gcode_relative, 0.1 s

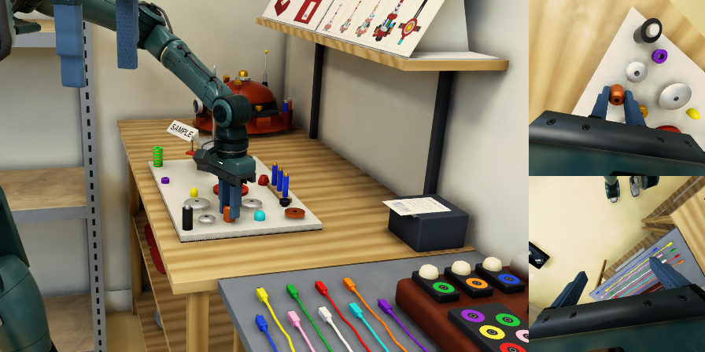R 381 -169 1176, 0 0 -100, 0 100 0, 110. L 376 390 802, 0 0 -100, -76 65 0, 25. Base. Camera 659 -739 1273, -18 93 -32, 98 20 4

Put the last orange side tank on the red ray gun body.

T2 G91 G1 X0.0 Y0.0 Z4.0 A0.0 B0.0 C0.2 S16.4
